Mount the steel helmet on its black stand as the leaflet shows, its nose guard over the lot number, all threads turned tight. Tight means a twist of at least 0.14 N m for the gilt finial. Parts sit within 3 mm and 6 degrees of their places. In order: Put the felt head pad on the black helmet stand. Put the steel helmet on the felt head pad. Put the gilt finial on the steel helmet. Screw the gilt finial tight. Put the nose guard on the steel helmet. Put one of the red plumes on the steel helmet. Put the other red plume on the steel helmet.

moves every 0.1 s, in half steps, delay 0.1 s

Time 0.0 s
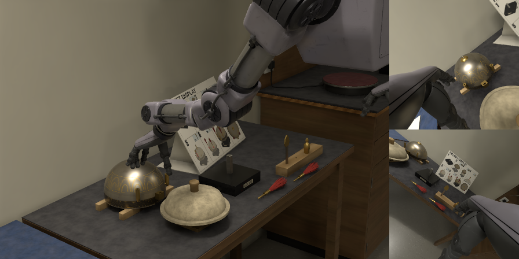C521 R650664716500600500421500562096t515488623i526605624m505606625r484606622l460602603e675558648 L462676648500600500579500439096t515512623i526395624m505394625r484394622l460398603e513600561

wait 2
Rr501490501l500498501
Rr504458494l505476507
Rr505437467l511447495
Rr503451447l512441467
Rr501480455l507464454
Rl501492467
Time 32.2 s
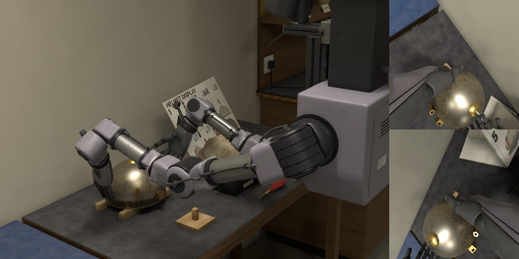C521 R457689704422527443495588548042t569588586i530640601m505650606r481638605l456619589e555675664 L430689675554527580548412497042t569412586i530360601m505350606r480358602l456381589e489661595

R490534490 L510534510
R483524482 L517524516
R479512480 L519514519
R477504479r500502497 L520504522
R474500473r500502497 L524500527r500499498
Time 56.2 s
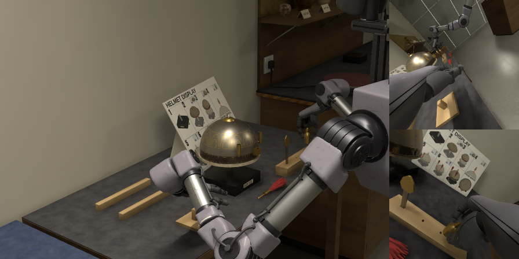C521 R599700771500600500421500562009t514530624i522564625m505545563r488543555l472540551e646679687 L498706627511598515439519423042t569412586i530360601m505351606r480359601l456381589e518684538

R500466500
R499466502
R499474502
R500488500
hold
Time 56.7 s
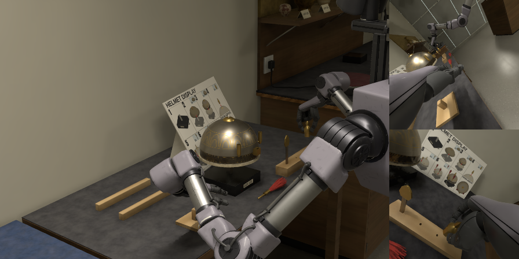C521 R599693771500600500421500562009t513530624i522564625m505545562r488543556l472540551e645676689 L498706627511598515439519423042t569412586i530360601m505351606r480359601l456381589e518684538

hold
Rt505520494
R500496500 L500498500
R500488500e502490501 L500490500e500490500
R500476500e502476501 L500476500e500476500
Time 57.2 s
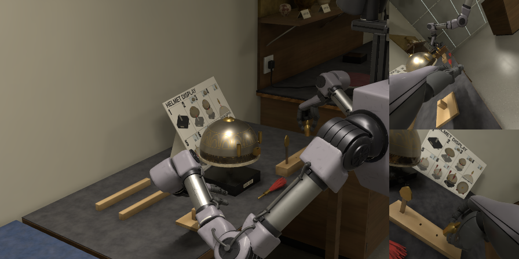C521 R599692771500600500421501562009t514530624i522564625m505545562r488543556l472540551e645676689 L498705627511598515439519423042t569412586i530360601m505351606r480359601l456381589e518684538

R499466502e502464501 L499466502e502464501
R499458502e500458500 L499458502e500458500
R500448500e499456502 L500450500e496454498
R500448500e499456502 L500450500e496454498
R500454500t506520493e502458501 L498456499e498456499
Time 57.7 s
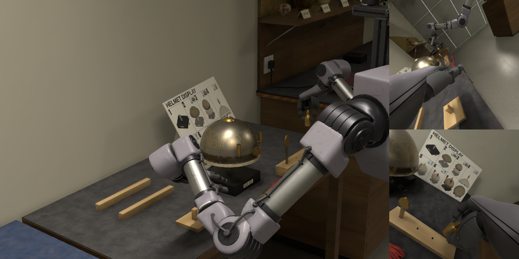C521 R599681771500600500421500562009t514530624i522564625m505545562r488543556l472540551e645666689 L498694627511598515439519423042t569412586i530360601m505351606r480359601l456381589e518675538

R500460500e500460500 L500458500e500458500
R500460500e500460500 L500460500e500460500
R500458500e500460500 L500460500e500460500
R500460500e502460501 L500460500e500460500
R500462500e502460501 L500460500e500460500
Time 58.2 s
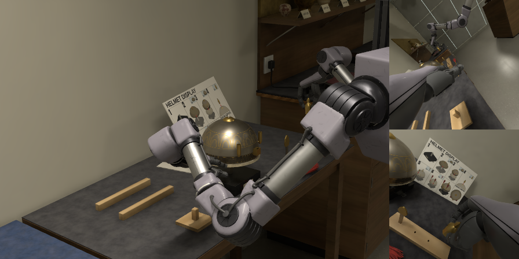C521 R599669771500600500421500562009t515530624i522564625m505545562r488543556l472540551e645655690 L498682627511598515439519423042t569412586i530360601m505351606r480359601l456381589e518663538

R500460500e500460500 L500462500e500460500
R500458500e500460500 L500460500e500460500
R500460500e500462500 L500462500e500462500
R500464500e500462500 L500464500e502462501
R500462500e500460500 L500462500e502460501
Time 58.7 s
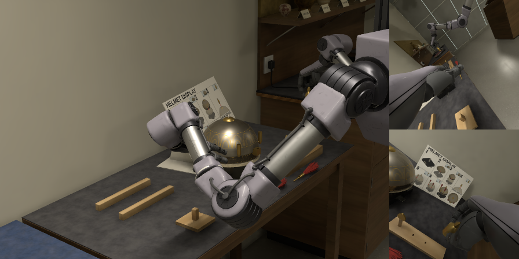C521 R599658771500600500421500562009t515530624i522564625m505545562r488543556l472540551e645644690 L498671627511598515439519423042t569412586i530360601m505351606r480359601l456381589e518652538

R500460500e500460500 L500460500e500460500
R500458500e500460500 L500460500e500460500
R499466502e501462498 L500468500e504464502
R500478500e502470496 L500478500e505472503
R500490500
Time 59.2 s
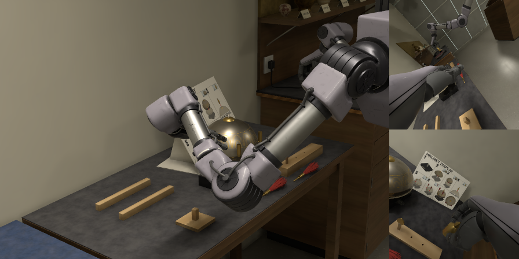C521 R599648771500600500421500562009t515530624i522564625m505545562r488543556l472540551e645633689 L498662627511598515439518423042t569412586i530360601m505351606r480359601l456381589e518641538

R500498500
hold
hold
hold
hold
B501507507
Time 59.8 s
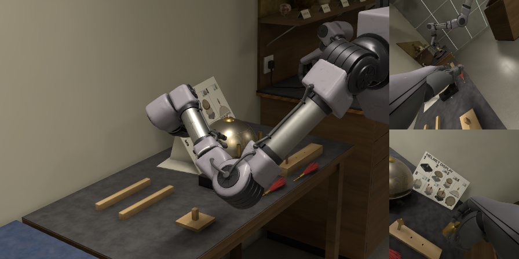C521 R599648771500600500421501562009t515530624i522564625m505545562r488543556l472540551e645631689 L498661627511598515439519423042t569412586i530360601m505351606r480359601l456381589e518640538

B504521521
B506537536
B507548547
B507555553
B507554553
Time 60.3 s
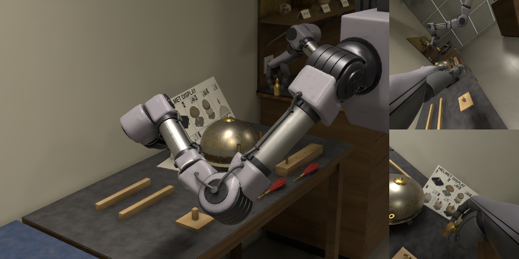C521 R561648758500600500415500552009t515530624i522564625m505545562r488543556l472540551e622631683 L478661603508598516449518416042t569412586i530360601m505351606r480359601l456381589e511640520

B507551550
B506540540
B504527527
B502511512
hold
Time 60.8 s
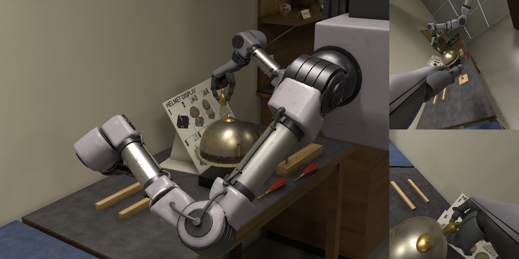C521 R516648734501600500408501539009t515530624i522564625m505545562r488543556l472540551e584631668 L458661568506598518462519409042t569412586i530360601m505351606r480359601l456381589e501640488

hold
hold
hold
hold
hold
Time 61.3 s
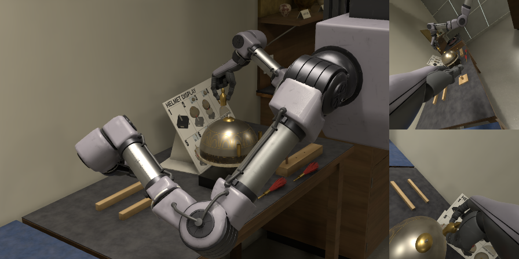C521 R517648735500600500408501539009t515530624i522564625m505545562r488543556l472540551e584631668 L459661569506598518462519409042t569412586i530360601m505351606r480359601l456381589e502640488

R502498496500490500500
R502498492500476500500
R505496491499462502500
R507494488499452502500
R508494484499440502500
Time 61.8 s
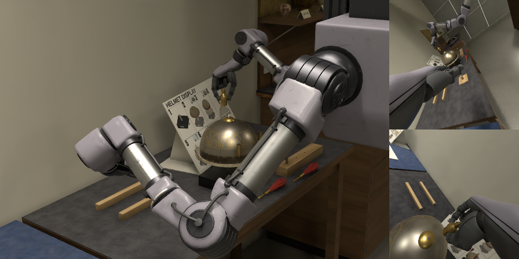C521 R518648733500600500402500518009t515530624i522564625m505545562r488543556l472540551e585630670 L458661569506598518462519409042t569412586i530360601m505351606r480359601l456381589e501640488

R508496481499430502500
R508494481499428502500
R509492480499428502500
R509492480498428504500
R507496483497436501500
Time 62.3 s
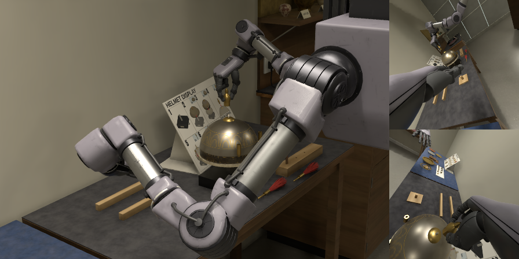C521 R520646727499600500411499454009t515530624i522564625m505545562r488543556l472540551e583620676 L458661569506598518462519409042t569412586i530360601m505351606r480359601l456381589e501640488

R507504488498452499500
R503514490500468500500
R503522495500484500500
R501524498
R500516500t503520494
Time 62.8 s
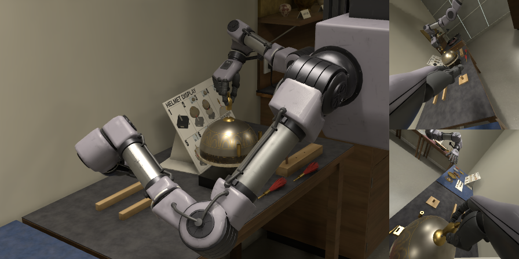C521 R521650725498600498431497427009t515530624i522564625m505545562r488543556l472540551e577608678 L458661569506598518462519409042t569412586i530360601m505351606r480359601l456381589e501640488

hold
hold
hold
hold
R502500501
R504502502t505520493i498480492
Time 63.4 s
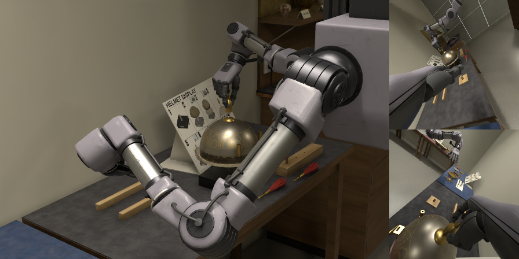C521 R521651725498600498431498428009t514530624i522564625m505545562r488543556l472540551e577608678 L458661569506598518462519409042t569412586i530360601m505351606r480359601l456381589e501640488

hold
hold
hold
R499500502
R499504502502498501500
R499508502
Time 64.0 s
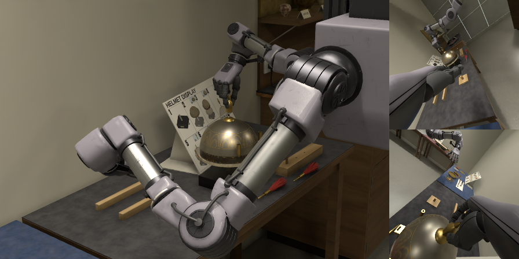C521 R522652725499600498431498428009t514530624i522564625m505545562r488543556l472540551e577608678 L458661569506598518462519409042t569412586i530360601m505351606r480359601l456381589e501640488

R500510500
R498508499
R498510499
R499510502t506520494
R499510502
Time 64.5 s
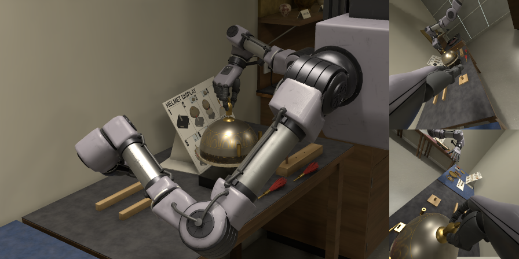C521 R521654725498600499432498427009t514530624i522564625m505545562r488543556l472540551e577608677 L458661569506598518462519409042t569412586i530360601m505351606r480359601l456381589e501640488

R500508500
hold
hold
R502500501
hold
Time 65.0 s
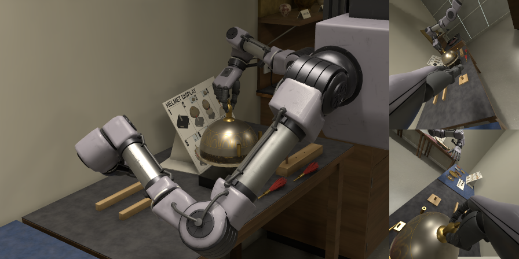C521 R521655725498600499432498427009t515530624i522564625m505545562r488543556l472540551e577608677 L458661569506598518462519409042t569412586i530360601m505351606r480359601l456381589e501640488

hold
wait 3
R501502498501524498500
R501504498502550496500
R504504497502576496500
R503504499501596498500
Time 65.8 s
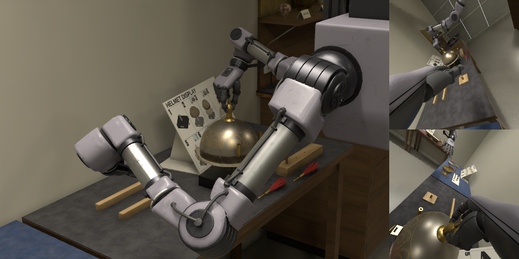C521 R522655725499600500420500440009t515530624i522564625m505545562r488543556l472540551e581618676 L458661569506598518462519409042t569412586i530360601m505351606r480359601l456381589e501640488

R502504496500604500500
R501504498499606502500
R501504498499610502500
R503504499500612500500
R502504496503612499500
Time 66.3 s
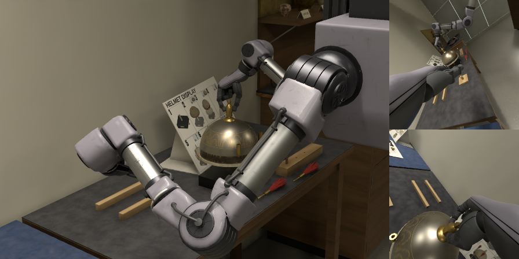C521 R522655725500600500405500533009t515530624i522564625m505545562r488543556l472540551e591641663 L458661569506598518462519409042t569412586i530360601m505351606r480359601l456381589e501640488

R502504496503612499500
R499504497501608498500
R499504497499610497500
R499504497501612498500
R499504497502610496500
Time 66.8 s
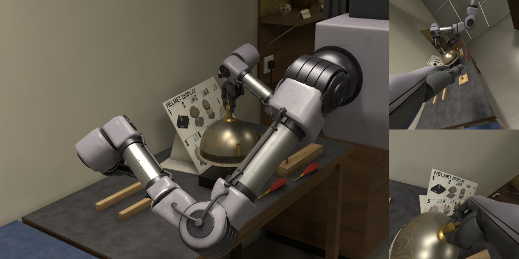C521 R522655725499600499481501598009t515530624i522564625m505545562r488543556l472540551e576643647 L458661569506598517462518409042t569412586i530360601m505351606r480359601l456381589e501640488

R499504497499612497500
R497504496501608498500
R499504497502594496500
R499504497499580497500
R501504498498570499500
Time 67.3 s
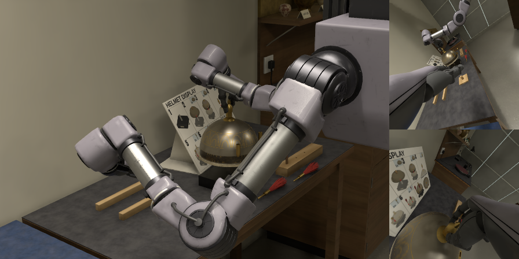C521 R522656725499600500572500569009t515530624i522564625m505545562r488543556l472540551e561625651 L458661569506598518462519409042t569412586i530360601m505351606r480359601l456381589e501640488

R504504497499550497500
R502504496499524497500
R502504496
hold
hold
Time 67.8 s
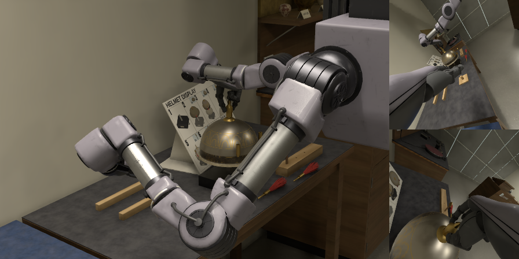C521 R522656725500600500593500537009t515530624i522564625m505545562r488543556l472540551e555607656 L458661569506598518462519409042t569412586i530360601m505351606r480359601l456381589e501640488

R500500500500500500500
hold
hold
hold
R500500500
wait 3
R500502500500480500500t503517495i498484495
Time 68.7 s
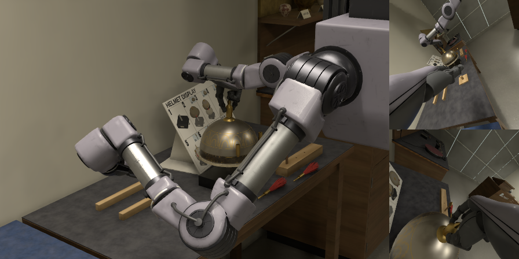C521 R522655725500600500593500537009t515530624i522564625m505545562r488543556l472540551e555607657 L458661569506598518462519409042t569412586i530360601m505351606r480359601l456381589e501640488

R503504499500458500500t501506498i499494498
R504504497500434500500t499500500i500500499
R503504499500414500500t500499500i500501500
R503504499501402498500
R502502501501392498500t500500499i500501500
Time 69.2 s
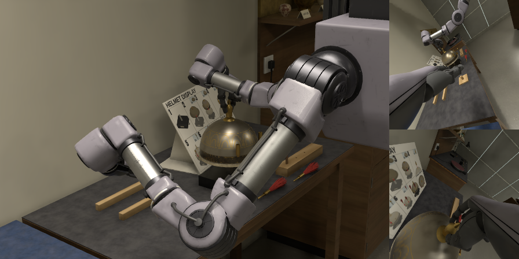C521 R522656725499600500566501575012t515528625i522565625m505545562r488543556l472540551e562627650 L458661569506598518462519409042t569412586i530360601m505351606r480359601l456381589e501640488

R502500501500390500500t500498500i500502500
R501500503500390500500t500496500i500503500
R501500503502390501500
R501498503501390503500t500497500m500499502r500499502l500499502
R499498502499388502500m500499506r500498506l500499504
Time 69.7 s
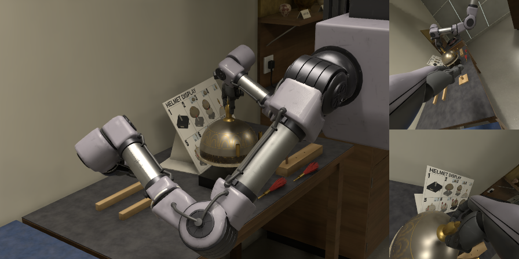C521 R522656725501600500470500595018t515524624i522569625m505545562r488543556l472540551e578644647 L458661569506598518462519409042t569412586i530360601m505351606r480359601l456381589e501640488

R498498504499388502500r500497507l500499504
R499498502499390502500m500500506r500498506l500499505
R499498502497388501500m500500506r500499504l500499504
R497498501496390503500l500499504
R497498501496392503500
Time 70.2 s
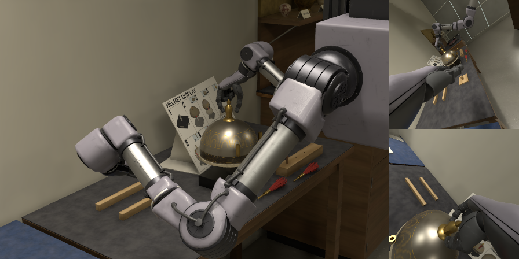C521 R522656725502600501402501521018t515523624i522569625m505544571r489540564l473538557e591640664 L459661569506598518462519409042t569412586i530360601m505351606r480359601l456381589e501640488

R498498499496398503500
R497498501497414501500m500500501
R500498500499426502500
R499498497499444502500
R499498497500470500500
